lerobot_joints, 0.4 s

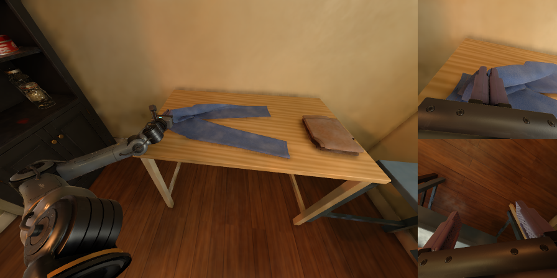R joints 145 29 -135 91 -78 45 138, 510 -265 995, 0 0 -100, 0 100 0, 94. L joints 117 129 -127 121 18 -48 -114, 361 734 894, 62 78 -13, 78 -62 0, 6. Torso joints 278. Base. Head 58 45. Camera 203 69 1334, 37 60 -71, 85 -53 0
{"right_j1.pos": 144.7, "right_j2.pos": 28.9, "right_j3.pos": -135.3, "right_j4.pos": 91.4, "right_j5.pos": -77.8, "right_j6.pos": 45.3, "right_j7.pos": 138.2, "right_grip.pos": 100, "left_j1.pos": 116.7, "left_j2.pos": 128.9, "left_j3.pos": -126.8, "left_j4.pos": 121.3, "left_j5.pos": 17.6, "left_j6.pos": -47.6, "left_j7.pos": -114.3, "left_grip.pos": 7, "t1.pos": 277.8, "forward.pos": 0.0, "left.pos": 0.0, "turn_left.pos": 0.0, "pan.pos": 58.0, "tilt.pos": 45.0}

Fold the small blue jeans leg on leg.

{"right_j1.pos": 144.7, "right_j2.pos": 29.0, "right_j3.pos": -135.3, "right_j4.pos": 91.4, "right_j5.pos": -77.7, "right_j6.pos": 45.3, "right_j7.pos": 138.2, "right_grip.pos": 100, "left_j1.pos": 119.8, "left_j2.pos": 123.6, "left_j3.pos": -130.7, "left_j4.pos": 119.7, "left_j5.pos": 18.5, "left_j6.pos": -48.7, "left_j7.pos": -113.9, "left_grip.pos": 8, "t1.pos": 278.6, "forward.pos": 1.2, "left.pos": -3.5, "turn_left.pos": 2.9, "pan.pos": 57.9, "tilt.pos": 45.0}
